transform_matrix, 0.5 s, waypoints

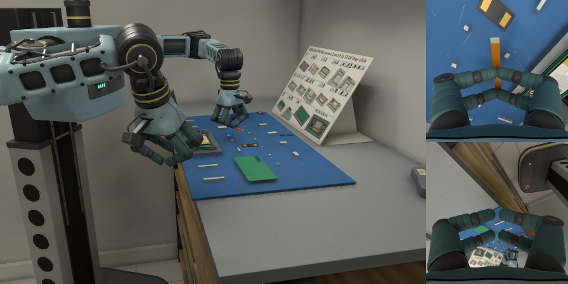R 418 -320 139, 7 33 -94, -98 19 0, 4, tips 19 -10 109, 19 10 109, -19 9 109, -19 -10 109. L 422 198 41, 1 1 -100, -58 -81 -1, 0, tips 19 6 108, 19 -7 108, -19 -7 108, -19 5 107. Base. Camera 651 -918 401, -23 91 -33, 97 24 -1
right matrix: -0.175 -0.982 0.066 0.418 -0.924 0.187 0.333 -0.320 -0.340 -0.002 -0.940 0.139; gripper: 0.004; thumb: 0.019 -0.010 0.109; index: 0.019 0.010 0.109; middle: -0.019 0.009 0.109; ring: -0.019 -0.010 0.109
left matrix: 0.814 -0.581 0.006 0.422 -0.581 -0.814 0.006 0.198 0.001 -0.009 -1.000 0.041; gripper: 0.000; thumb: 0.019 0.006 0.108; index: 0.019 -0.007 0.108; middle: -0.019 -0.007 0.108; ring: -0.019 0.005 0.107
base: 0.000 0.000 0.000

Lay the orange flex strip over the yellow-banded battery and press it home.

right matrix: -0.175 -0.982 0.067 0.418 -0.922 0.188 0.338 -0.321 -0.345 -0.003 -0.939 0.139; index: 0.019 0.011 0.109; middle: -0.019 0.010 0.109; ring: -0.019 -0.009 0.109
left matrix: 0.510 -0.860 0.001 0.353 -0.860 -0.510 0.001 0.136 0.000 -0.001 -1.000 0.041; thumb: 0.019 0.003 0.106; index: 0.019 -0.002 0.104; middle: -0.019 -0.002 0.104; ring: -0.019 0.002 0.104
